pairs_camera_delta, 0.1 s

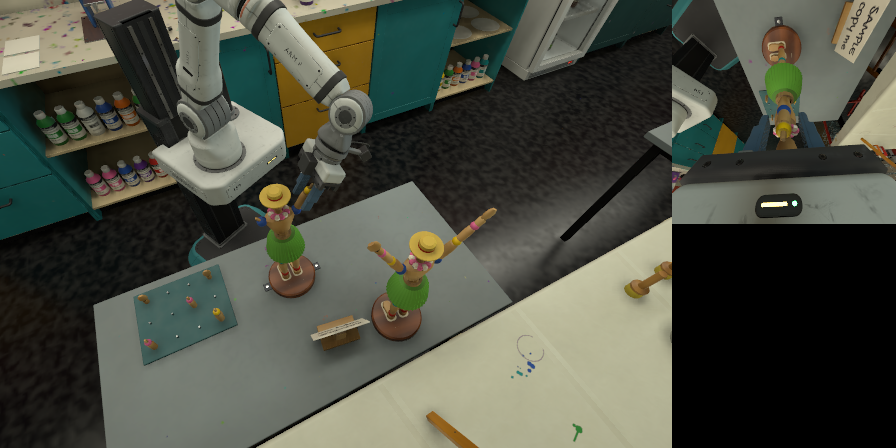R -75 -60 764, -46 66 59, 43 75 -51, 41. Base. Camera 1662, 1 -57 -82

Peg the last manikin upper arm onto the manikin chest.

position x=+14 y=-19 z=-17 rotation rx=-0.2 ry=+0.2 rz=-0.1 | base forward=+0 left=+0 turn_left=+0.0
